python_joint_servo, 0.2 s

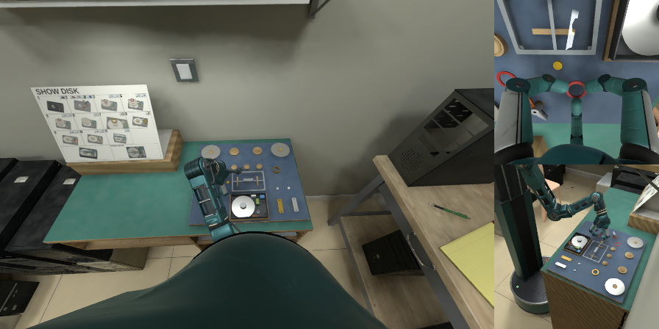R joints -32 17 106 -31 -95 -138, 460 175 890, 1 0 -100, -94 34 0, 28, tips 0 -23 136, 19 11 136, -19 11 136. Torso joints 690. Base. Head 7 54. Camera 103 9 1575, 58 7 -81, 12 -99 0
arm.servo_j([-0.566, 0.291, 1.858, -0.539, -1.656, -2.410])
arm.gripper.move(0.028)
arm.move_thumb(0.000, -0.023, 0.136)
arm.move_index(0.019, 0.011, 0.136)
arm.move_middle(-0.019, 0.011, 0.136)
torso.move(0.690)
base.move(0.000, 0.000, 0.000)
head.move(0.122, 0.943)

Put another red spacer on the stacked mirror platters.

arm.servo_j([-0.518, 0.220, 2.030, -0.521, -1.726, -2.497])
arm.gripper.move(0.024)
arm.move_thumb(0.000, -0.022, 0.136)
arm.move_index(0.017, 0.010, 0.135)
arm.move_middle(-0.017, 0.010, 0.135)
base.move(0.000, 0.000, -0.001)
